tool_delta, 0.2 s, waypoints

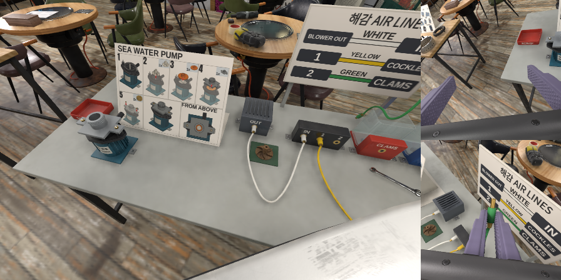R 493 105 394, -39 61 69, 87 0 50, 14. L -534 155 67, -35 51 79, 93 27 24, 128. Base. Head -17 50. Camera 521, 0 77 64, 100 0 0

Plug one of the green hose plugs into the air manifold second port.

R500500500500500500487 B500500500
